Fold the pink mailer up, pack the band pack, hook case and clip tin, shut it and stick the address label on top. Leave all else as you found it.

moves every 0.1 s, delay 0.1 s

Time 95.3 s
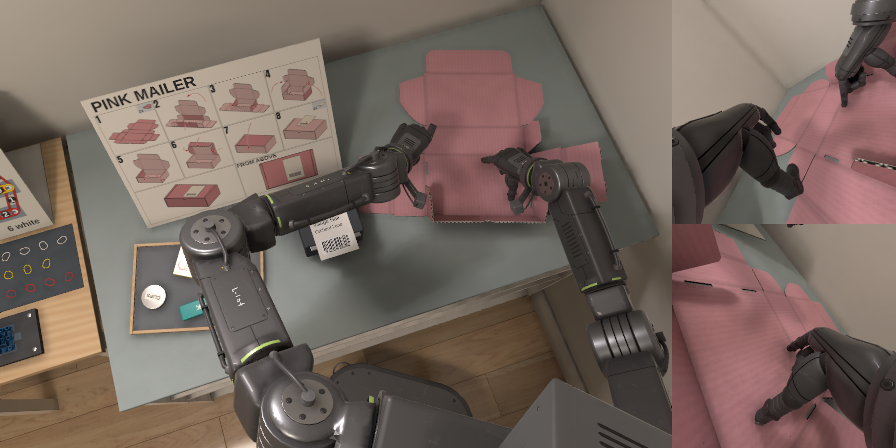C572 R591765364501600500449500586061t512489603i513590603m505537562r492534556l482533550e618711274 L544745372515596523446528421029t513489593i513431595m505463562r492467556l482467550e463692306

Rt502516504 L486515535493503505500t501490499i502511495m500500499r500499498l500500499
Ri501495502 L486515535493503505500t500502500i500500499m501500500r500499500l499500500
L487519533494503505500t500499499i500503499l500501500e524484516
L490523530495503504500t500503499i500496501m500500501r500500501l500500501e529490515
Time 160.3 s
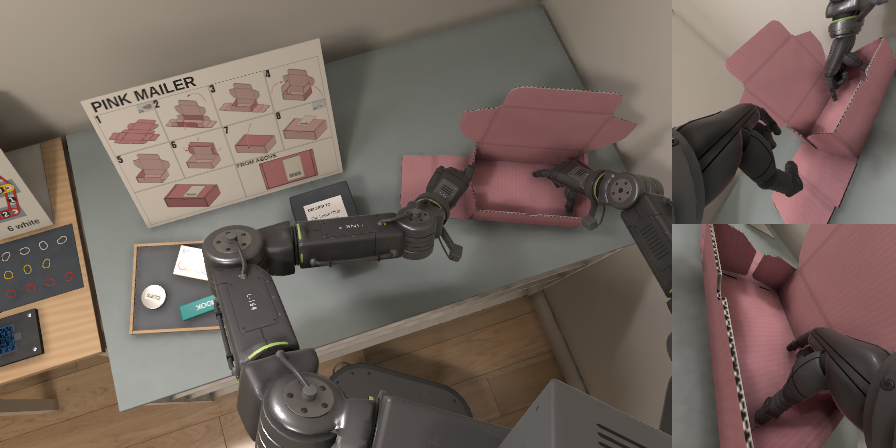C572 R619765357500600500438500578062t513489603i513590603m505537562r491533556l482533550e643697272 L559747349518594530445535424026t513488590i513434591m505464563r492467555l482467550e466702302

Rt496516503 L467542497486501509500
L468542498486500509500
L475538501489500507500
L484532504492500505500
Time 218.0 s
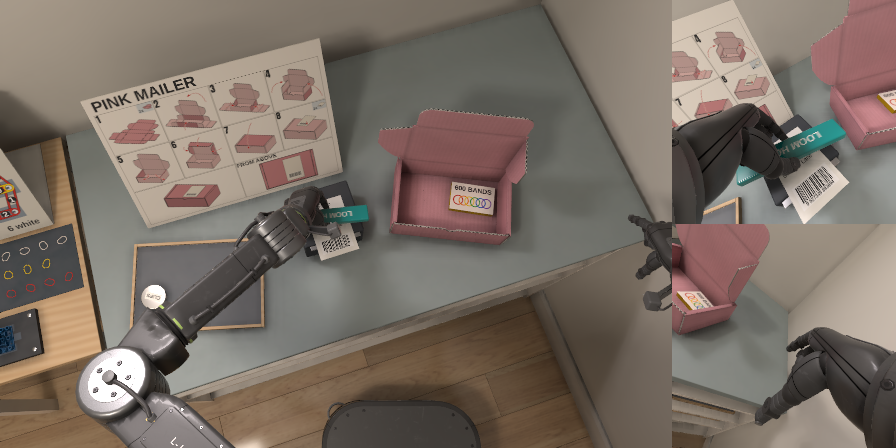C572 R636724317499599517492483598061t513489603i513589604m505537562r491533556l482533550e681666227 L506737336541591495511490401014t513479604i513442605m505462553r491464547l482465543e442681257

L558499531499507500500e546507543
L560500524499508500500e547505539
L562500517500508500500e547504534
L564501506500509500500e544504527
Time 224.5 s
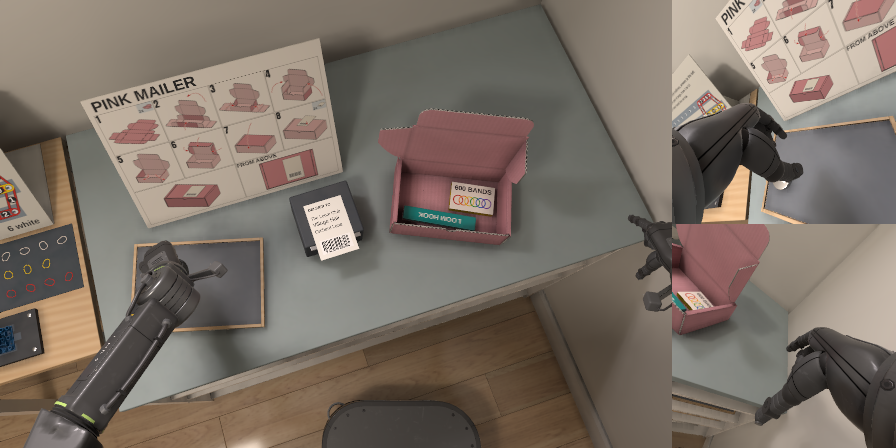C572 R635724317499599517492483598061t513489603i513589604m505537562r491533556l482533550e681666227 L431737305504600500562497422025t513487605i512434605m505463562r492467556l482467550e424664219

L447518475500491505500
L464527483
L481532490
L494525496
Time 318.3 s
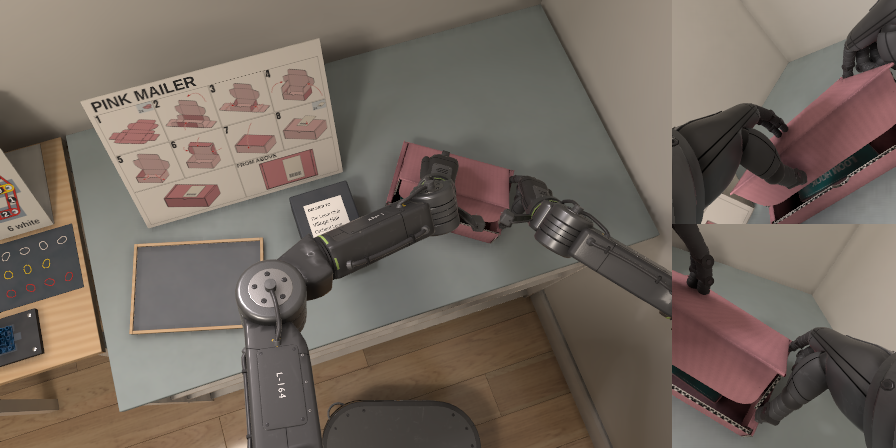C572 R589748345476597506525500597059t514491602i513589604m505537562r491533556l482533550e649691269 L554740349504599513473514405057t513496605i520426605m506426605r492467556l482467550e483685283

L499511496511500497500
L498510495511500496500t500495500
L498511495511500496500e491516491
L498511494509500497500e492513492
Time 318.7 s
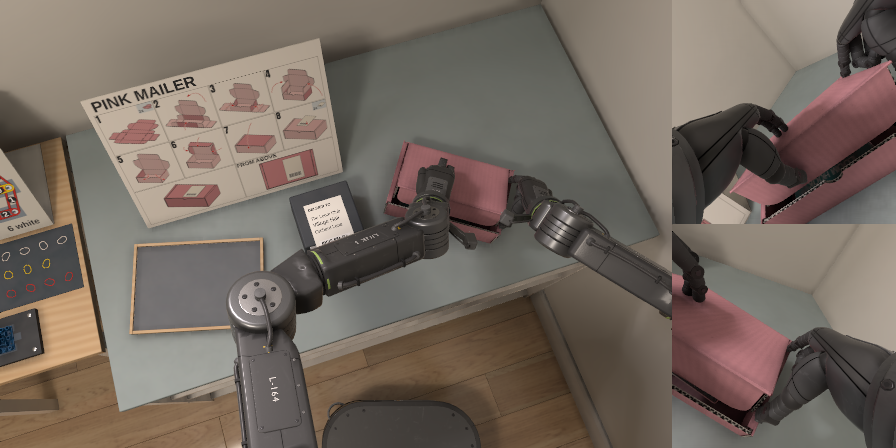C572 R589748345476597506525500597059t514491602i513589604m505537562r491533556l482533550e649691269 L554743348507596526474527407057t513495605i520425605m506425605r492467556l482467550e479690279

L497506491501500500500
L496501486492500502500i500501501m499502500
L495501484487500504500
L495506484486500505500t500501500i500503501m499505500
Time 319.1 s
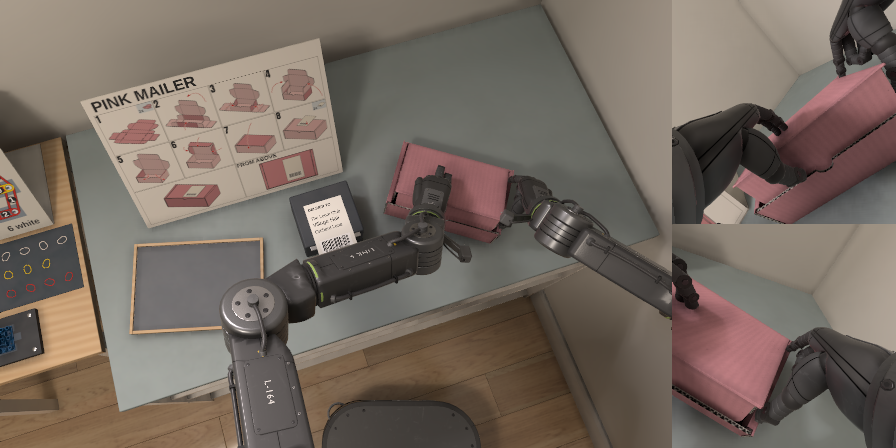C572 R589748345476597506525500597059t513490602i513589604m505537562r491533556l482533550e649691269 L553744344508596526474527407056t513492605i520423605m505422605r492467556l482467550e477690279

Ri499487503 L496511487489500504500t499504499i500504500m500506499
L497513490493500502500t499504500m500506499
L498512494496500501500
L498511496m500504500
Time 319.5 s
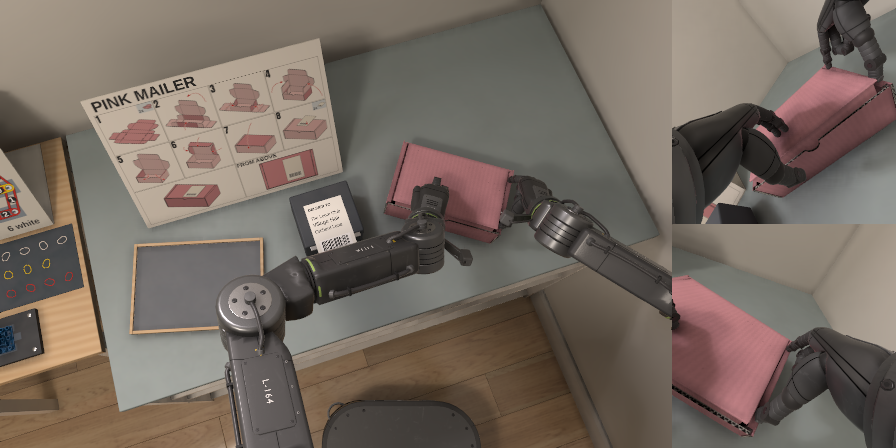C572 R589748345476597506525500597059t513490602i513589604m505537562r491533556l482533550e649691269 L552747339504599515473515405056t513495604i520427606m505426605r492467556l482467550e477689279

L499508498
L500506499
Li500499500m501502501
hold
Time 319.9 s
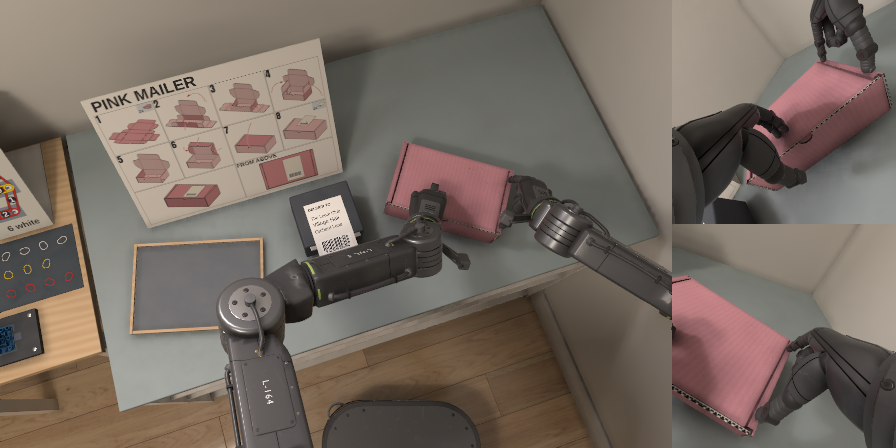C572 R589748345476597506525500597059t513490602i513589604m505537562r491533556l482533550e649691269 L551750338504599514473514405056t513495605i520427605m505427605r492467556l482467550e477690279

L500502501m501501501
hold
hold
Lm500500501
Ri500487503
Lm500499501
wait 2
Lm500498501
hold
Lm500498500
hold
Lm501497500
hold
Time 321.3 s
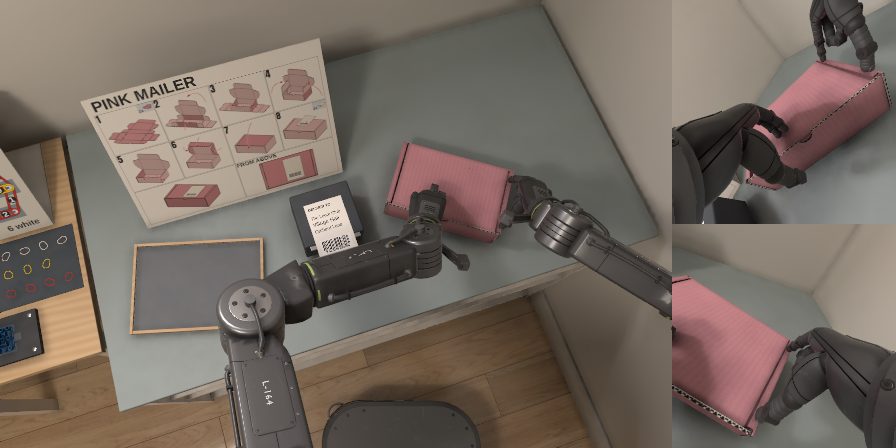C572 R589748345476597506525500597059t513491602i513589604m505537562r491533556l482533550e649691269 L551750338504599514473514405057t513495605i520426605m505426605r492467556l482467550e477690279

hold
hold
hold
Lm500497501
hold
hold
hold
hold
Lm500496502
hold
hold
Lm501496501
hold
hold
Lm501496500
hold
hold
hold
hold
hold
hold
Lm500497501
hold
hold
hold
hold
hold
hold
hold
Lm500498500
hold
hold
hold
hold
hold
hold
hold
Lm500499501
hold
hold
hold
Lm500499501
hold
hold
hold
hold
hold
hold
hold
hold
hold
hold
hold
hold
hold
Lm500499501
hold
hold
hold
hold
hold
hold
hold
hold
Lm500499500
hold
hold
hold
hold
hold
hold
Lm500500501
hold
Ri499486503
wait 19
Ri500487503
hold
hold
hold
hold
hold
Rt495504500 Lm501500501
hold
hold
hold
hold
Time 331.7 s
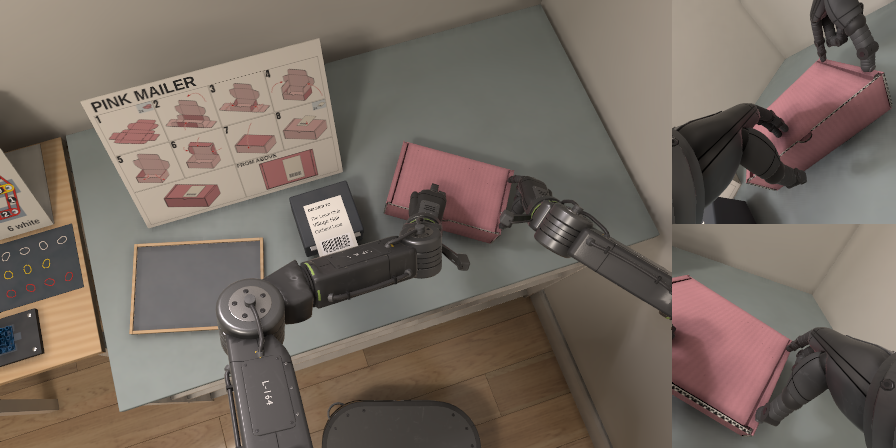C572 R589748345476597506525500597059t513491602i513589604m505537562r491533556l482533550e649691269 L551750338504599514473514405057t513496605i520426605m505426605r492467556l482467550e477690279

Lm500499500
hold
hold
hold
hold
hold
hold
Lm500500501
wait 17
Lm499500500
hold
hold
hold
hold
Lm500500501
hold
hold
hold
hold
hold
L497491500503499499500t500498500i500503500m500503500
L492481497507499498500t500493500i500508500m500509500e484495496
L482473491514498496500t500489500i500511500m500512500e471496490
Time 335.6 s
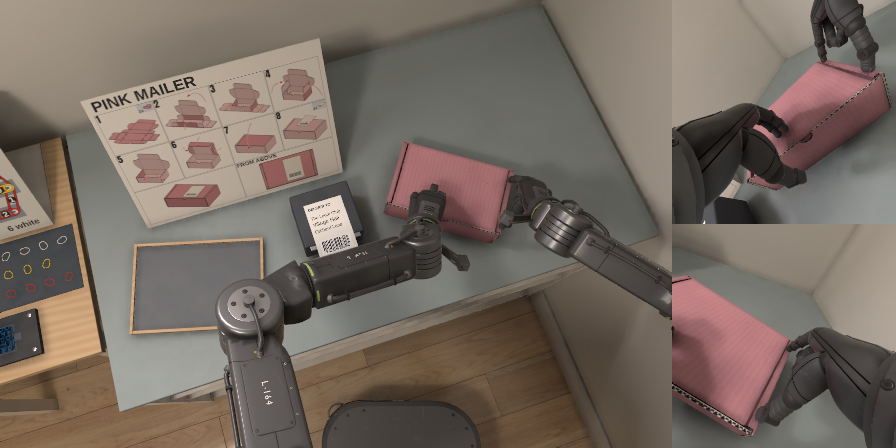C572 R589748345476597506525500597060t513490602i513589604m505537562r491533556l482533550e649691269 L550747338505598517474518405052t513494605i520429606m505429605r492467556l482467550e475690278

L473473484518497495500t500490500i500511500m500512500
L464481477521496494500t500490500i500505500m500505500
L460488473522495494500t500497500i500505500m500504500
L457495470522494495500t500496500
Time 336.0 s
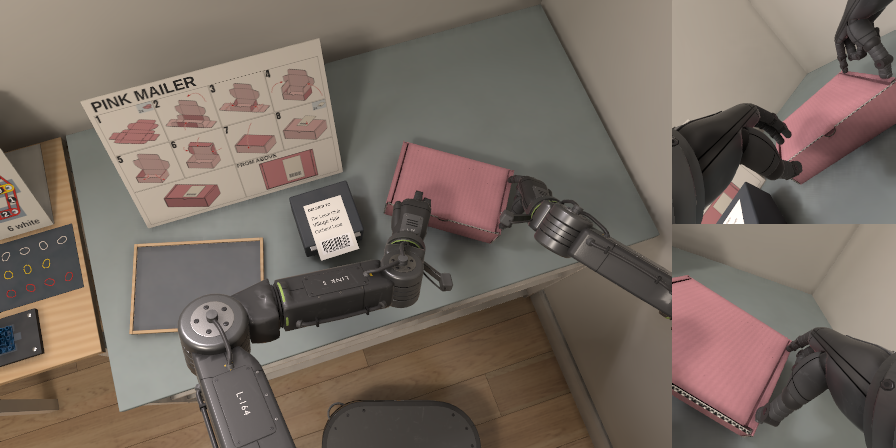C572 R589748345476597506525500597060t513490602i513589604m505537562r491533556l482533550e649691269 L539739331509591540479541411031t513482605i520439606m505439605r492467556l482467550e461692270

L456498470521492496500t500497499i500503499m500503499r500500499e464515461
L457500471518487497500t501490498i499506499m500506499r500500498l500500499e473514465
L460502472515483498500t500499500i500501500m500501500r500500499l500501500e482518467
L463504474511479499500i500499500e491525467
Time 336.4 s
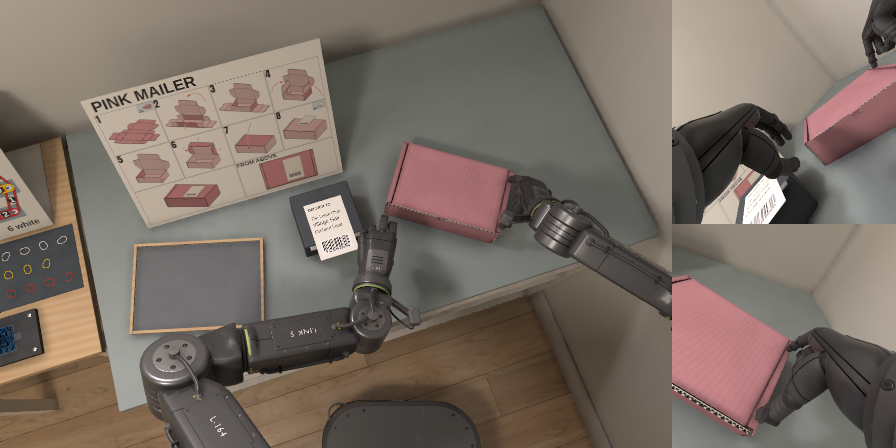C572 R589748345476597506525500597060t513491602i513589604m505537562r491533556l482533550e649691269 L525738321505580560492560420020t513476604i519444605m505444605r492467555l482467549e450697257

L466505476509478500500r500500501l500500501e498539457
L469507481507477500500e507552443
L471511486507477501500e517557436
L476516495506479502500e525550447
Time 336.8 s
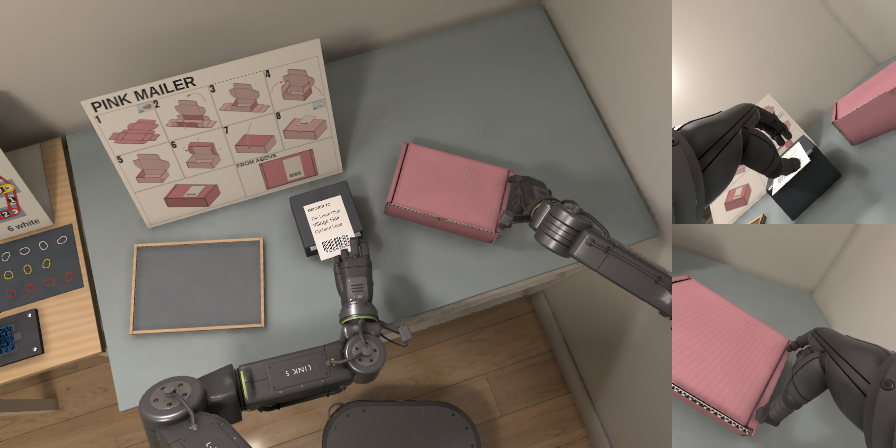C572 R589748345476597506525500597060t513491602i513589604m505537562r491533556l482533550e649691269 L513740314490574566512567427026t513480605i520441605m505442605r492467556l482467550e451712240

L484519503505482502500e529538466
L492515505504488501500e522523483
L498509504
hold
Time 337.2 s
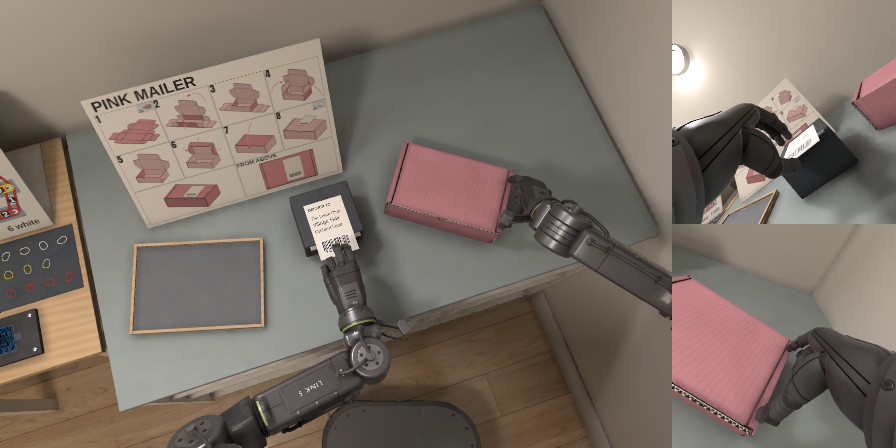C572 R589748345476597506525500597059t513491602i513589604m505537562r491533556l482533550e649691269 L509744314478571567523571433026t513480605i520441605m505442605r492467556l482467550e458722231

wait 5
L501501502
hold
hold
hold
Ri500486503
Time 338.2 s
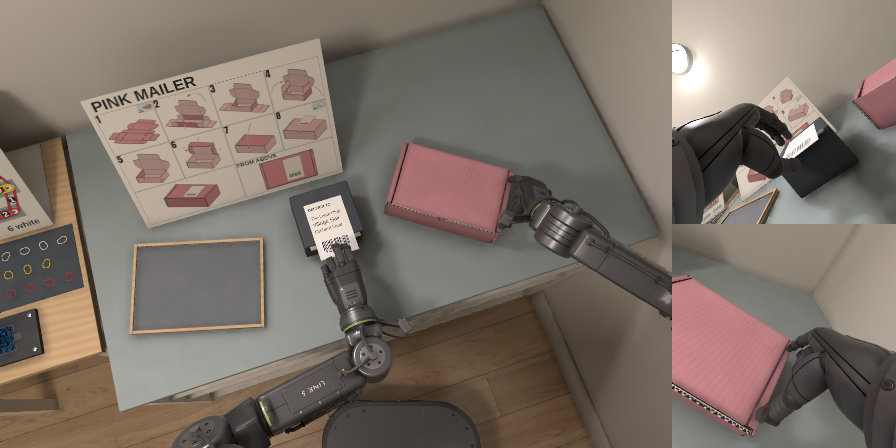C572 R589748345476597506525500597060t513491602i513589604m505537562r491533556l482533550e649691269 L509745315477570567523571433026t513480605i520441605m505442605r492467556l482467550e459722231

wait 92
L499505508e504504497
L497510514e508507495
L496510515e509507494
L497507511e507506495
L498504507e506505495
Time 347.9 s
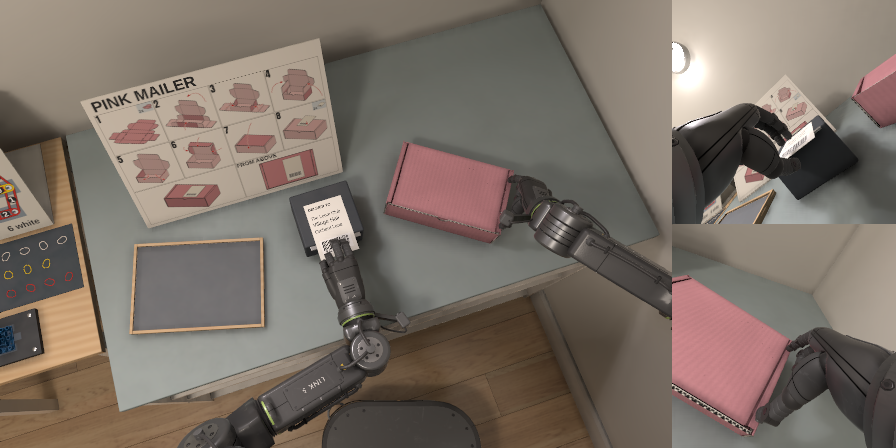C572 R589748345476597506525500597060t513491602i513589604m505537562r491533556l482533550e649691269 L508747318477571567523571433026t513480605i520441605m505442605r492467556l482467550e462724230

L499503505e505505495
hold
hold
hold
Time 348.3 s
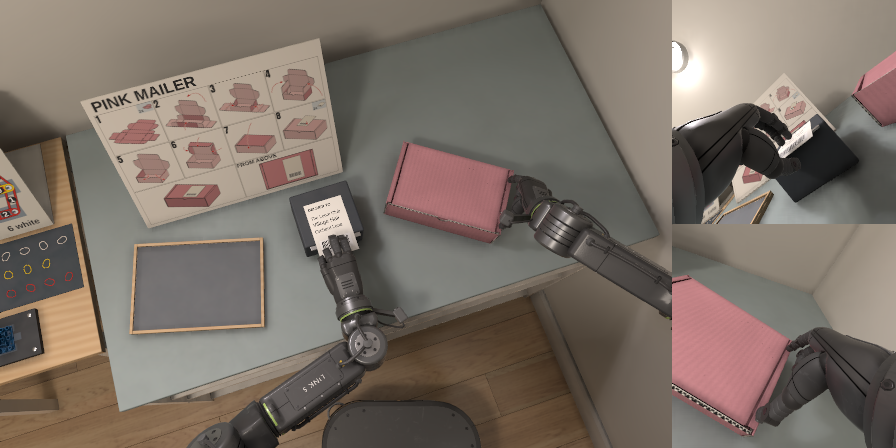C572 R589748345476597506525500597060t513491602i513589604m505537562r491533556l482533550e649691269 L507748320477571567523571433026t513480605i520441605m505442605r492467556l482467550e463725228

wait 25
Lt500498500i500499501m500501500
Lt500493500i500504501m500505500
Li500504500
Lt500494500i500506500m500505500
Lt500494500i500507500m500505500
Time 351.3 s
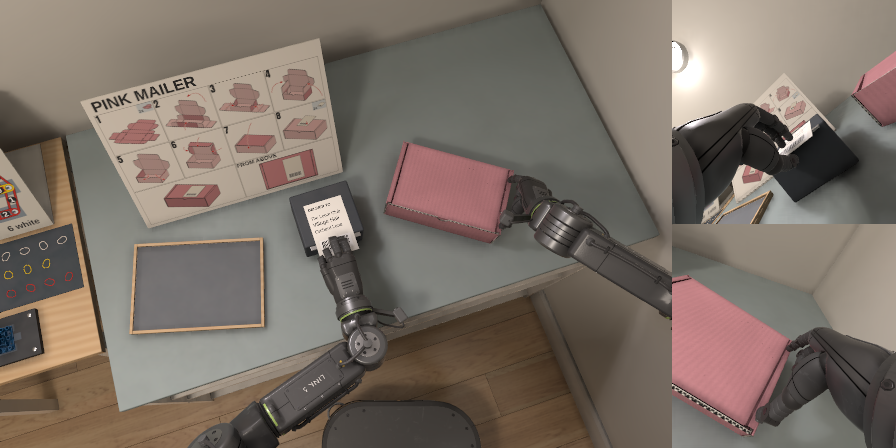C572 R589748345476597506525500597060t513491602i513589604m505537562r491533556l482533550e649691269 L507748320477570567523571433015t513474605i520445605m505446605r492467556l482467550e463725228

Lt500495500m500505500
Lt500495500i500506500m500505500
Lt500494500i500507500m500505500
Li500507500m500501500
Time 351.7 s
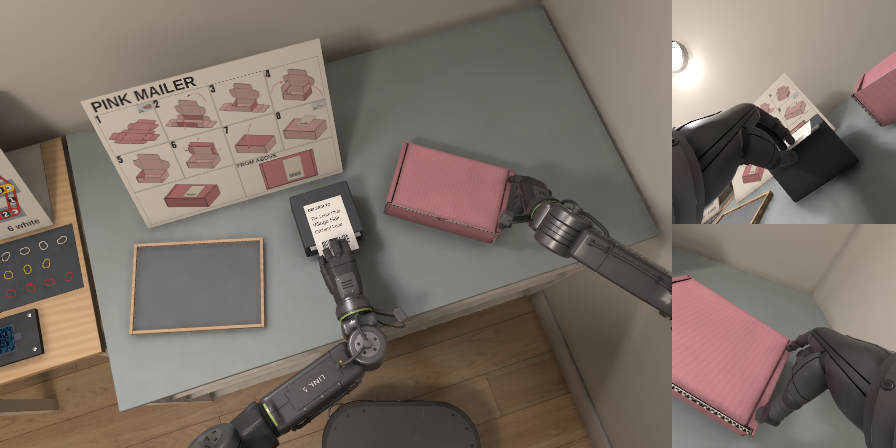C572 R589748345476597506525500597060t513491602i513589604m505537562r491533556l482533550e649691269 L507748320477570567523571433006t513470605i520451606m505451606r492467556l482467550e463725228

Lt500495499i499503499m500502499
L500502502t501490496i498505497m500505497r500499498l500500499
Lt502484493i498507496m500507496r500500497l501500498
Lt502483493i498508495m500508496
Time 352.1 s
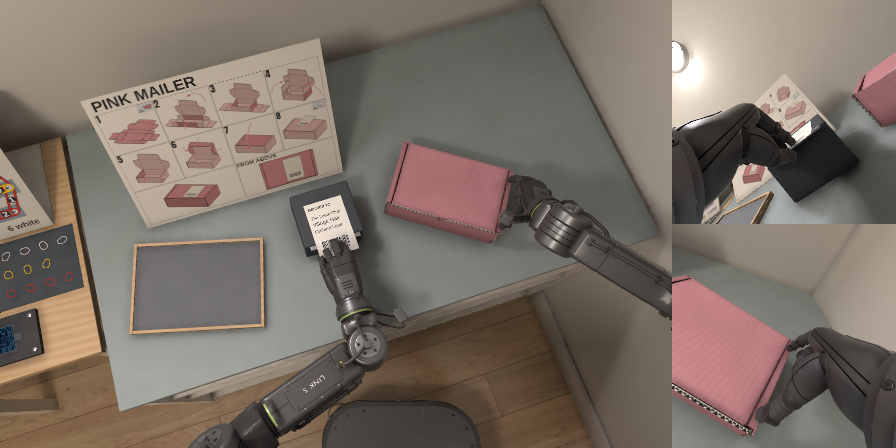C572 R589748345476597506525500597059t513491602i513589604m505537562r491533556l482533550e649691269 L507748319477570568523571434002t513467604i520452606m505451605r492466554l482467549e463725228

Lt501486495i498509496r500500498l501500498
Ri499486503 Lt501490496i498510496m499509496r500500498l500500498
Lr500500498
Lr500500498l500500498
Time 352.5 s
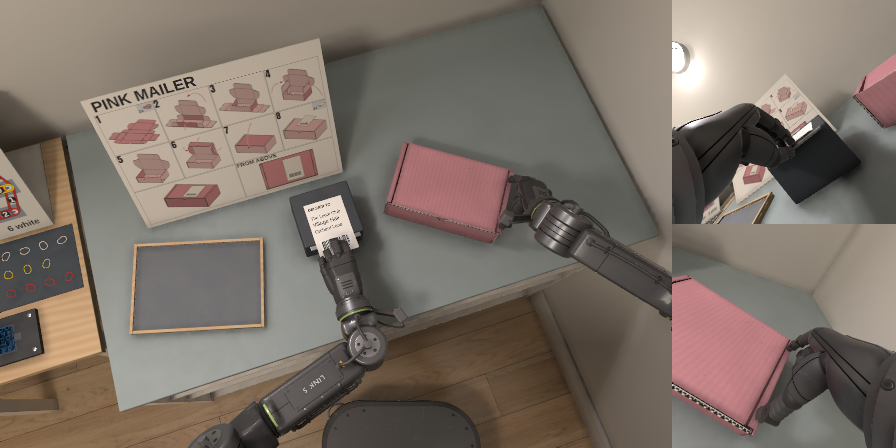C572 R589748345476597506525501597059t513491602i513589603m505537562r491533556l482533550e649691269 L507747320477570568523572434000t513464603i520452606m505451605r492466552l482467547e463725228

hold
Lr500500498l500499498
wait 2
Lr500499498l500499498
hold
L500502502
L500499502e503502497
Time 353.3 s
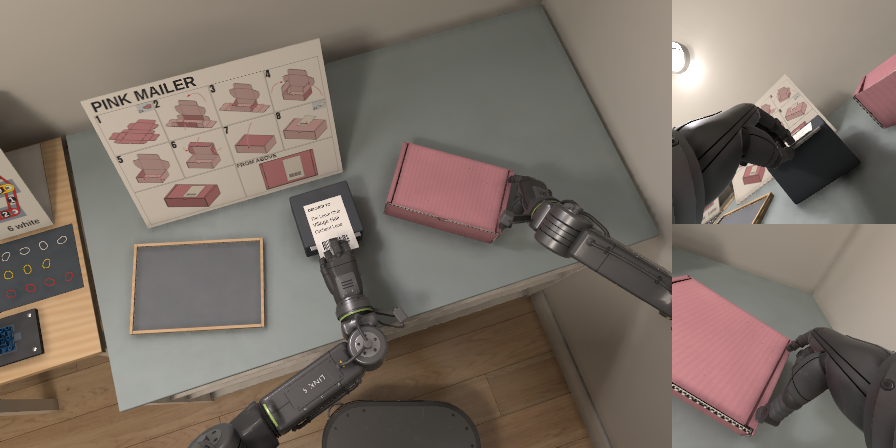C572 R589748345476597506525501597059t513491602i513589603m505537562r491533556l482533550e649691269 L507747320477570568523572434000t513464603i520452606m505451605r492466548l482465543e463725228

L500495503r499499499e504503495
L500492503e505504494
L500489504e504503496
L500487505e504503497
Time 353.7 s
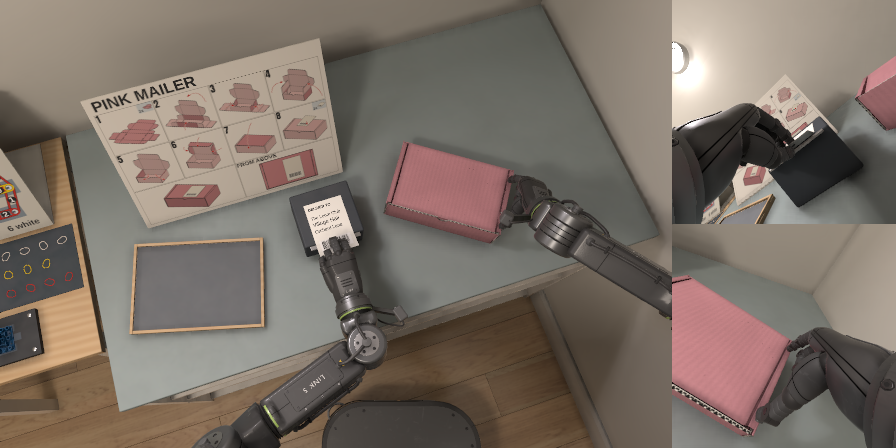C572 R589748345476597506525500597060t513491602i513589603m505537562r491533556l482533550e649691269 L507745320477570567523571433000t513464603i520454605m504454604r491465547l482465543e464726227

L499484506m500504498r500499500e505503497
Ri500486503 L499480508e508505496
L498474508e510506495
L499469507e511506497
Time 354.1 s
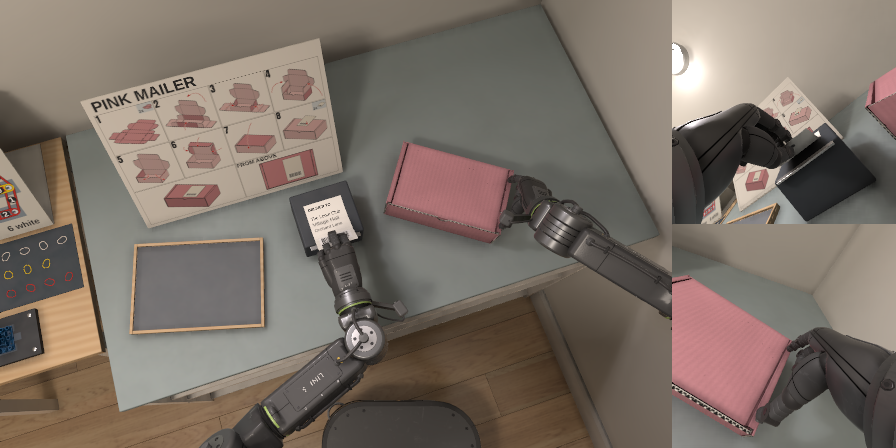C572 R589748345476597506525500597060t513491602i513589603m505537562r491533556l482533550e649691269 L506739322477571567523571433000t513464603i519455605m505454604r491464547l482465543e466728226

L499473505e509505498
L500484503
hold
hold
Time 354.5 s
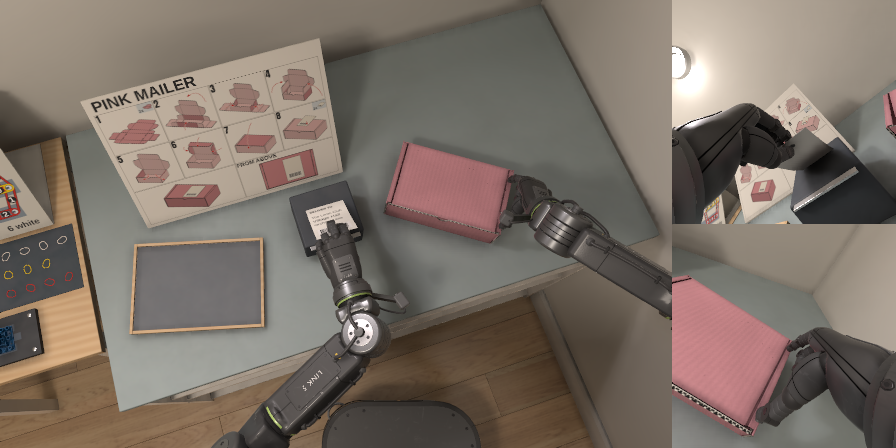C572 R589748345476597506525500597060t513491602i513589603m505537562r491533556l482533550e649691269 L506731323477571567523571433000t513464603i519455605m505454604r491464547l482465543e469729225

hold
hold
hold
Lt500491497
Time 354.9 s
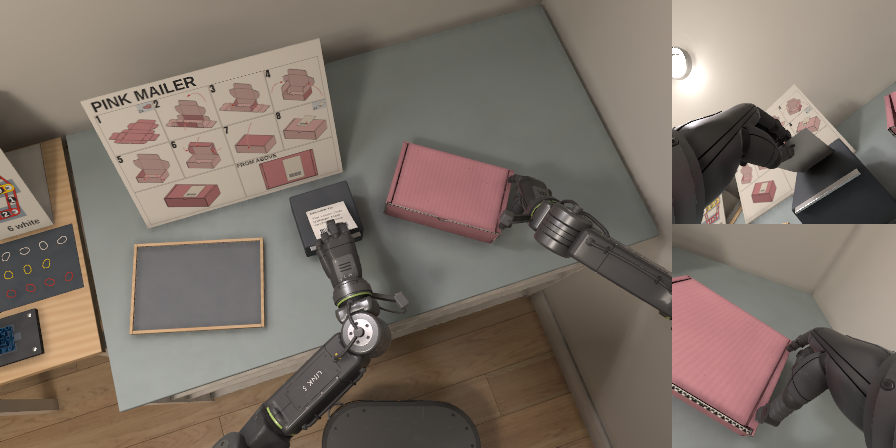C572 R589748345476597506525500597060t513491602i513589603m505537562r491533556l482533550e649691269 L506731323477571567523571433000t513464603i519455605m505454604r491464547l482465543e469729225

hold
hold
hold
hold
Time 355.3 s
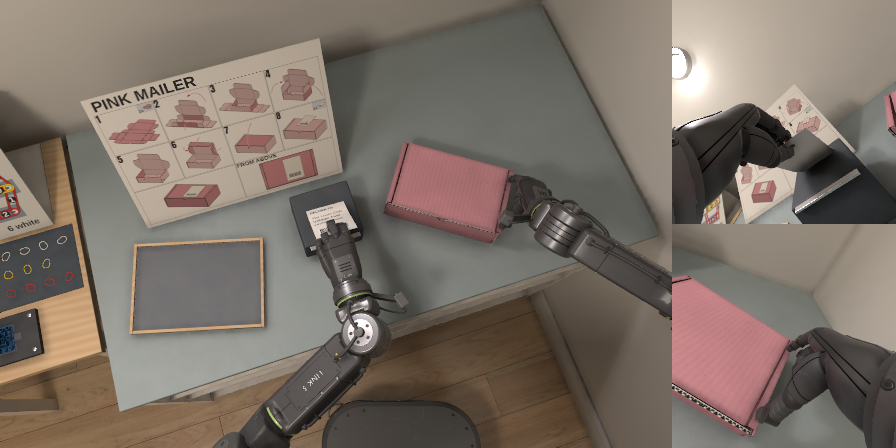C572 R589748345476597506525500597060t513491602i513589603m505537562r491533556l482533550e649691269 L506731323477570567523571433000t512463603i519455605m505454604r491464547l482465543e469729225

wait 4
Rt496503500
hold
hold
Rt496504501
hold
Ri500486503
hold
hold
hold
